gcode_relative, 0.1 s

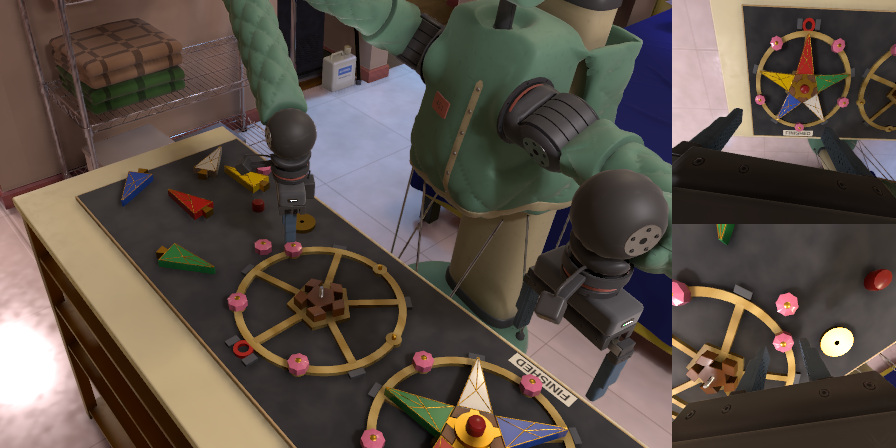R 642 135 80, 0 0 -100, -36 -93 0, 43. L 566 699 277, 0 0 -100, 0 -100 0, 110. Camera 1062 968 842, -42 -66 -63, -87 49 6

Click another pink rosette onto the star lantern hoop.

T1 G91 G1 X5.7 Y-4.3 Z1.0 A0.0 B-0.1 C-6.7 S48.3
T2 G91 G1 X-0.1 Y0.1 Z0.0
